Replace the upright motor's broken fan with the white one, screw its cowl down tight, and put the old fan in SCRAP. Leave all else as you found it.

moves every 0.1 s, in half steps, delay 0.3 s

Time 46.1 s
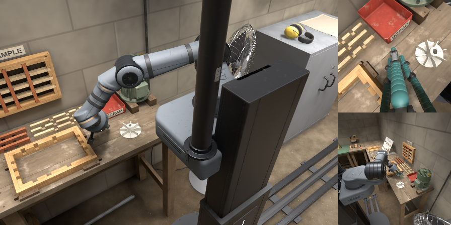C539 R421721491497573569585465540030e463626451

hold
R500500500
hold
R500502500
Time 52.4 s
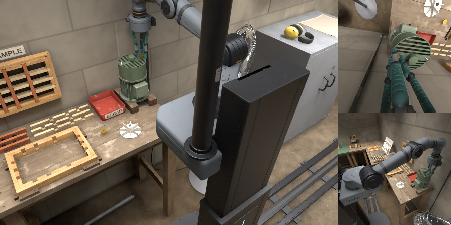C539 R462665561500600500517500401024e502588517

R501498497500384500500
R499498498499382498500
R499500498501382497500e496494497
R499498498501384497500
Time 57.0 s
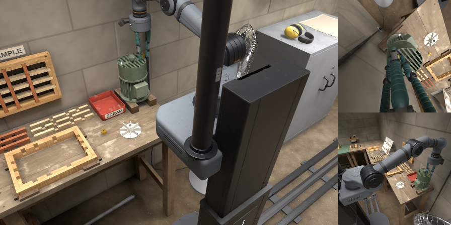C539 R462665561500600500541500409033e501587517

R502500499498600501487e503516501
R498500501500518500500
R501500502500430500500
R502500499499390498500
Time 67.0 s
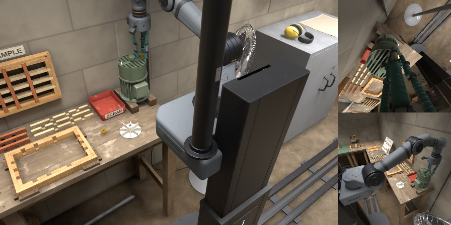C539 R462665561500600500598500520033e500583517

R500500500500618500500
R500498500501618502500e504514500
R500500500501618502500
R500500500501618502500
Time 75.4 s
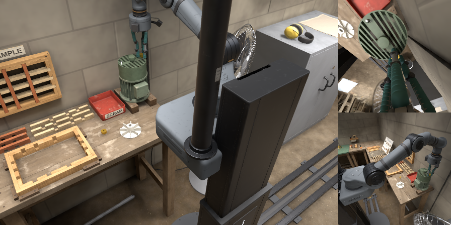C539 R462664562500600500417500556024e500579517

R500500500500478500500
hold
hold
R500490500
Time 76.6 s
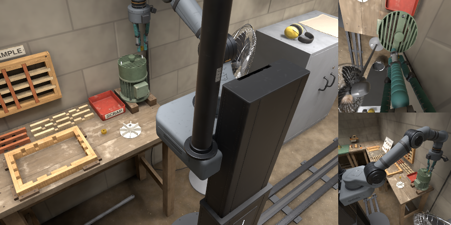C539 R461653558500600500400500501024e499570512

R463540397498536501500
R464548399498540501500
R463550402498540501500
R464554404498540501500
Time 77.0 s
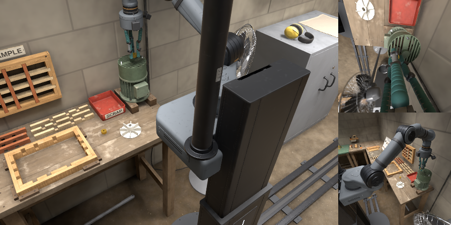C539 R454657537500600501402500519024e498567500

R466558407498540501500e475524459
R467562409498540501500e475532459
R468566408498542501500
R468568411498542501500
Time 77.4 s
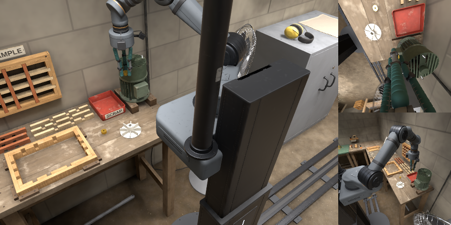C539 R446668515500600501412500547024e492570491

R469572417499540503500
R470578419499540503500
R472580424498540501500
R474586430498534501500
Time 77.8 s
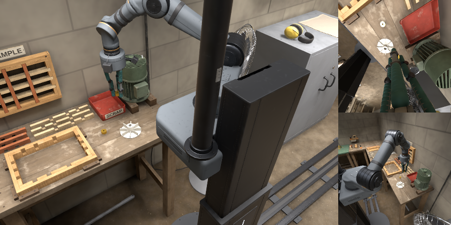C539 R439683495501600500431500572024e485579481

R476592438499528503500e472576465
R482598450499520503500
R490594469499512503500
R494576485
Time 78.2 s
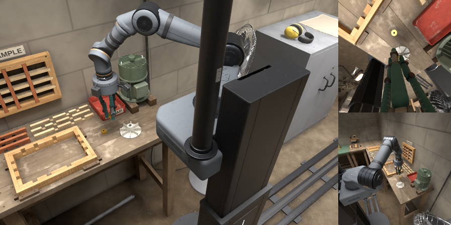C539 R433702479501600500453500588024e476593473

R496554497
R499536503
R501522502
R501512502
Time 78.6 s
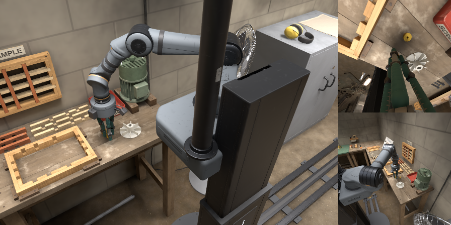C539 R431721473500600500460500592024e472606471

hold
hold
R500500500
hold
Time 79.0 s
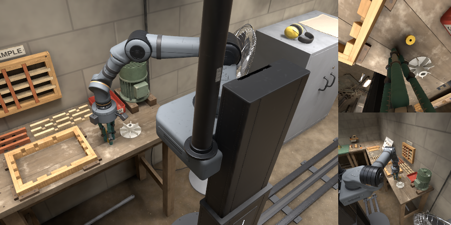C539 R431725473500600500460500592024e471609471

hold
hold
R500500500500500500516
hold
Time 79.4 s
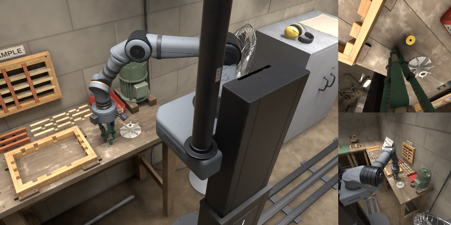C539 R431725473500600500460500592024e471609471

hold
hold
hold
hold
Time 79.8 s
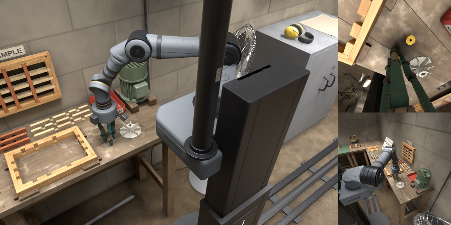C539 R431725473500600500460500592040e471609471

R498492501
R498470501500502500500
R501442506500504500500
R507414517500508500500
R510398531499514498503
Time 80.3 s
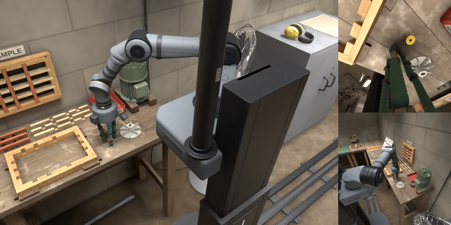C539 R430724473500600500460500592040e472606471

R512398548501524497500
R515404562501534497500
R518408570499540498500e538444536
R520412578499542498500e542456539
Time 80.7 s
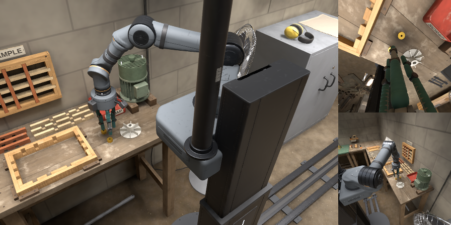C539 R432704478499600500468500595043e477590474

R522416583500544500500e532462542
R523422588502544499500
R521428589499544498503
R523430592499544498500
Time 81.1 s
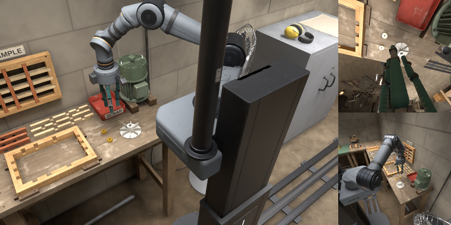C539 R436684493499600500498500600043e486579483

R525434596502544499500
R526438598502544499500
R526442598500544500500
R524450603500540500500
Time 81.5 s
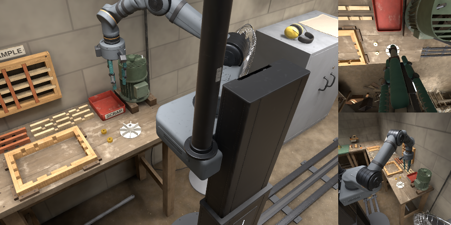C539 R441668513499600500531500595046e492573492

R526460607502534499500
R526474602502526499500
R523496585502518499500
R515518562502510499500
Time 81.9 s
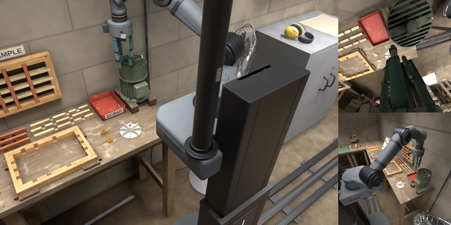C539 R446656536499600500559501580046e494571504

R507538535502504499500e496536522
R502546512
R501544502
R501534502501500502477
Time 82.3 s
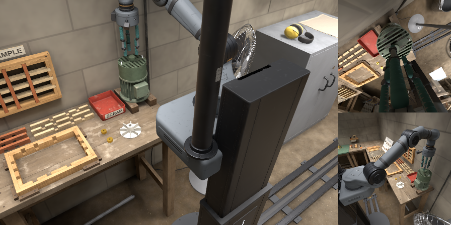C539 R450656552500600500569500573046e492578512

R500518500
hold
hold
hold
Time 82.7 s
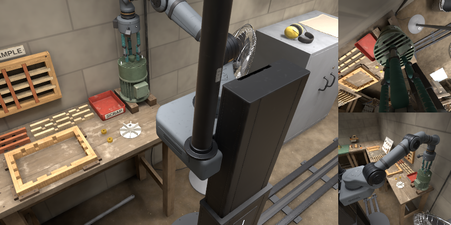C539 R451665553500600500569500572044e493581513

hold
hold
hold
hold
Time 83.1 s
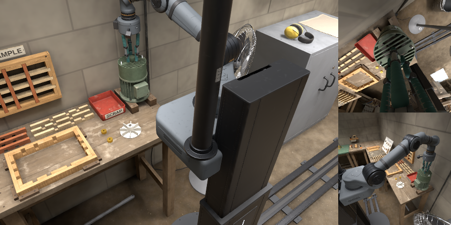C539 R451665553500600500569500572031e493581513

hold
R500500500500500500490
hold
hold
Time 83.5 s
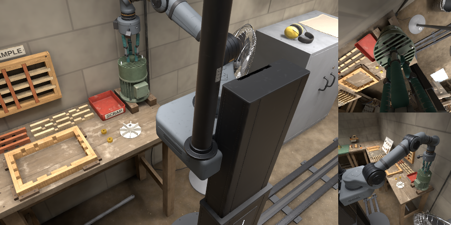C539 R451665553499600500569500573031e493581513

hold
hold
R500484500
R500468500
R500448500
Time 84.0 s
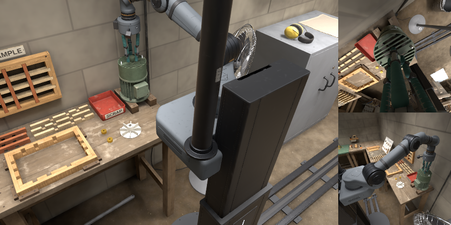C539 R451665553499600500569500573031e493581513

R499432498
R499412498
R501404497
R512414484
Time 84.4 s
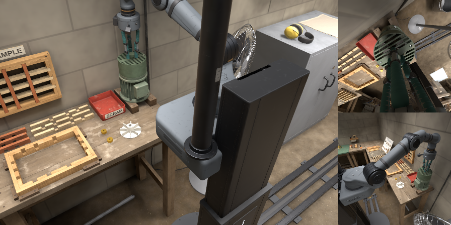C539 R451657553499600500569501573031e493576512

R526436468
R548466442e559454459
R565492422
R570520412
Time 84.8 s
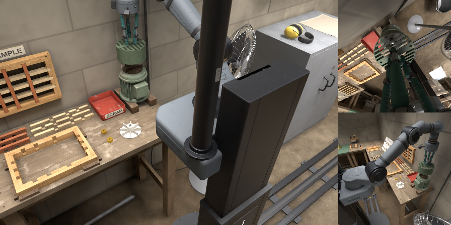C539 R452638551499600500569500573031e495566508

R567542414
R558564423
R551578431
R545586441
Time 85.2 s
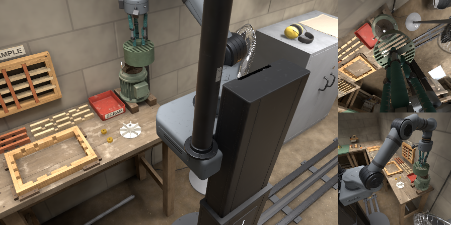C539 R466639534499600502569500572031e513557495

R540594449
R533602457e501532490
R527606465e490548499
R521608475
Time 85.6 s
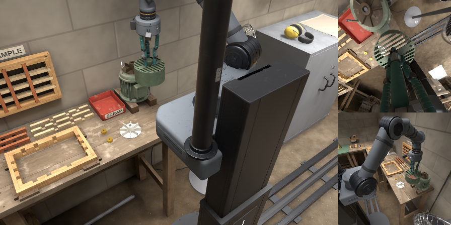C539 R477658520499600501569500572031e520558488

R515610481
R509608488
R507604492
R504580498
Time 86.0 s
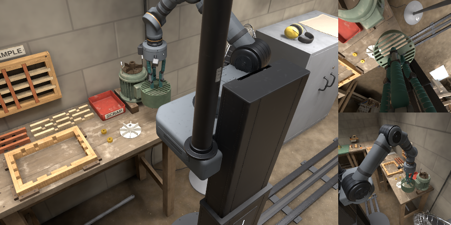C539 R482682513500600500569500572031e516569489

R500554500e487544509
R500534500e495534503
R500522500e498518501
hold
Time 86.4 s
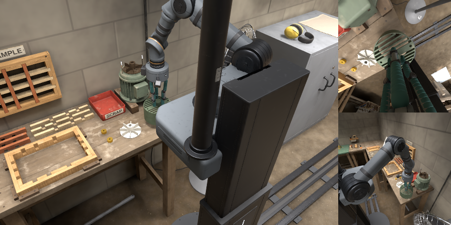C539 R484703511500600500569500572031e511582493

R500502500
hold
hold
R500498500
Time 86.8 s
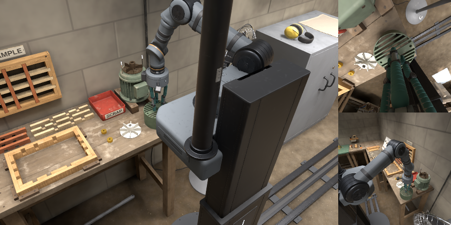C539 R484707511500600500569500572031e511584493

hold
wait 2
R500500500500500500515
hold
hold
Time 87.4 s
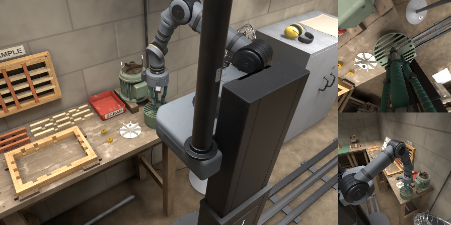C539 R484707511500600500569500572031e511584493

hold
hold
hold
R500492500
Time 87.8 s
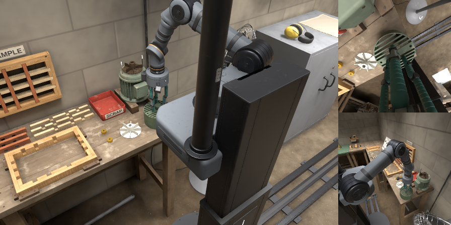C539 R484707511500600500569500572046e511584493

R500474500
R499448503
R492420511
R483406523
R470406537
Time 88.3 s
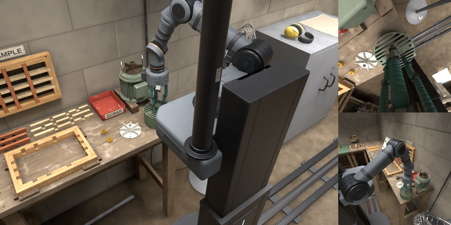C539 R484703511500600500569500572046e512579492

R459410550499500498500
R453418560
R448424564
R444430569e472500531
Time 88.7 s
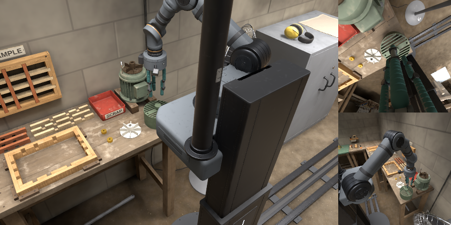C539 R479682517499600500569500572046e514568493

R442436573e460512540
R440442578e453516544
R438454579e443522547
R439472576
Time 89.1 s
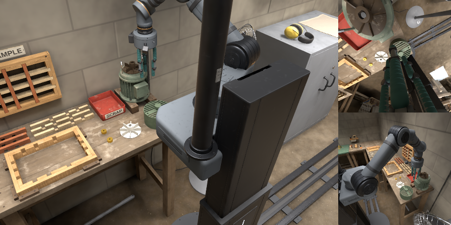C539 R467666532500600500569501572046e508568500

R445490566
R463518545
R482540526
R495550512
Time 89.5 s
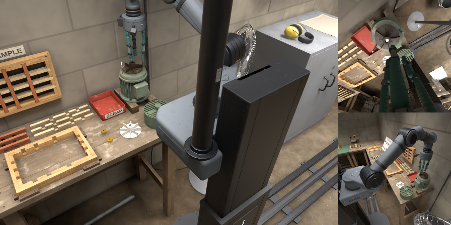C539 R454657548500600499569501572046e495574510

R497550504
R498544501
R498532501502500499471
R500516500
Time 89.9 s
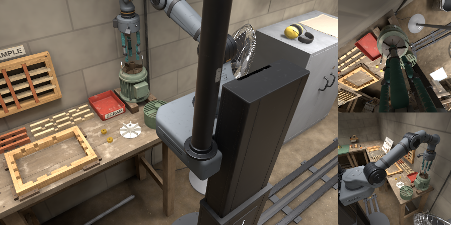C539 R451666553500600499569500572046e492581514

R500504500501500502500
hold
hold
hold
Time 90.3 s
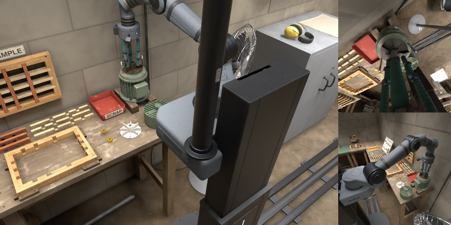C539 R450671553501600500569499573036e491583514

hold
hold
hold
hold
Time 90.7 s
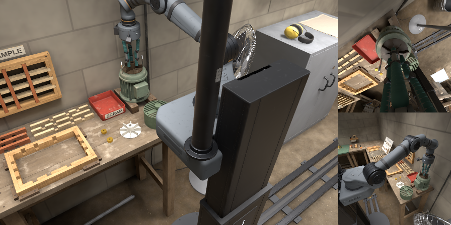C539 R451671553500600500569500572028e492583514

hold
hold
R500488500
R500478500
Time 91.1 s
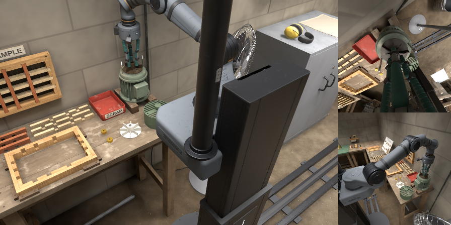C539 R451672553500600500569500572027e492583514

R500466500
R500460500
R500462500
R500454500
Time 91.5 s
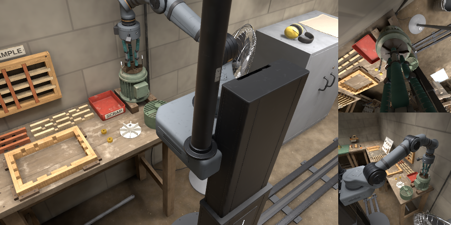C539 R451670553500600500569500572027e492581513

R499446498
R500448496
R494448494
R482452487
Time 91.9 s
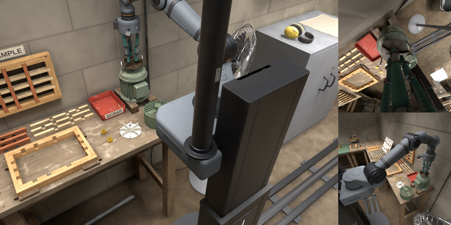C539 R450661553499600501569500572027e492576512

R457456471e469498485
R433462452e451502477
R416480441
R411504441
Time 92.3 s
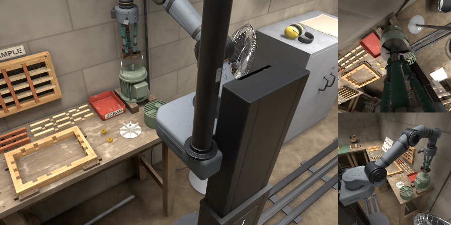C539 R448650551499600500569500572027e489573510

R415532444
R426556451
R446578463
R461594474
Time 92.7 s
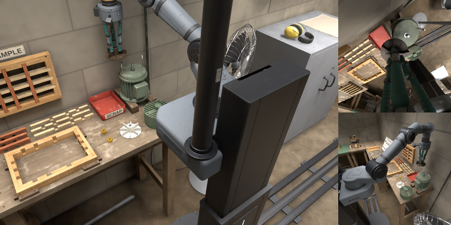C539 R429647539500600500569500572027e475576503

R479604486e489562501
R491610496
R498610501
R501610502
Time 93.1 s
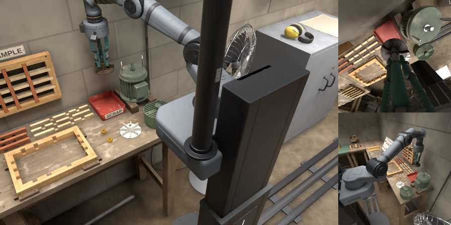C539 R418665531501600500569499572027e468588501

R501604502
R501594502
R502570504
R502546504
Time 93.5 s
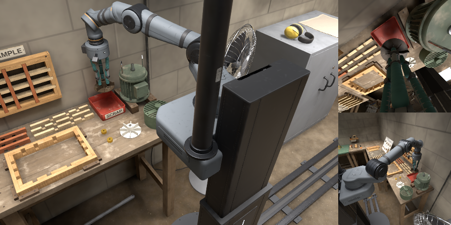C539 R417690530501600500569499572027e466602503

R501522502
hold
hold
R503516501
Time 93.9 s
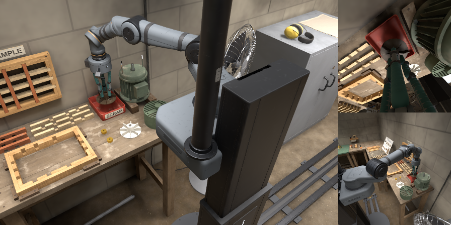C539 R418703531500600500569500572027e465609503

R503536501
R501552502
R501556502e500552500
R500546500e499540498
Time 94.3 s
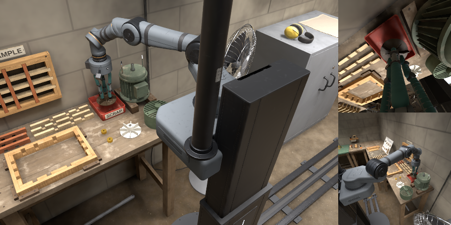C539 R418706531500600500569500572027e465611503

R502530499e497526499
R500520500e496516500
R500520500
R498508501
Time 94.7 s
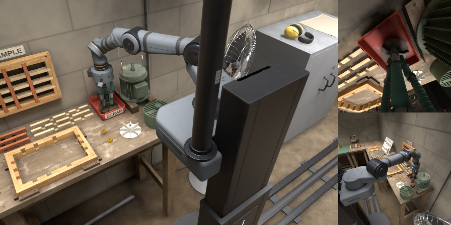C539 R418716531500600500569500572027e464620503

hold
hold
hold
R500502500500500500517
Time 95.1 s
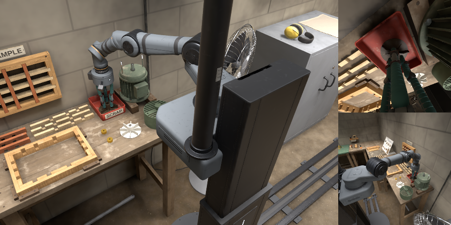C539 R418719531500600500569500572027e464621503

hold
hold
hold
hold
hold
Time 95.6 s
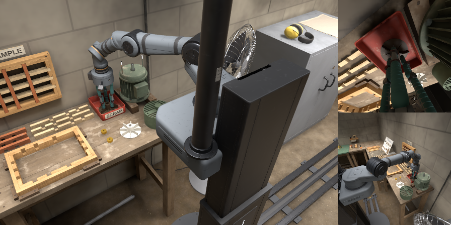C539 R418719531500600500569500572041e464621503

R501494502
R502474499
R504452495
R516436482
R531432465
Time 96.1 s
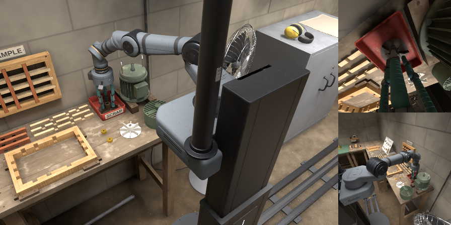C539 R418718531500600500569500572045e464619503

R551440443
R564454425497500499503
R572470415e572448452
R574480410
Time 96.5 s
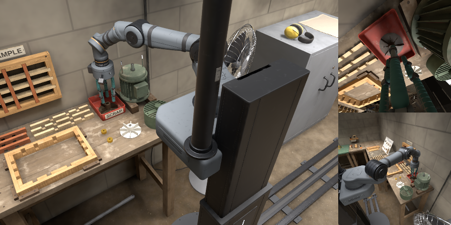C539 R423705526499600501569500573045e473605500

R577494408
R577508411
R565528424
R551544438
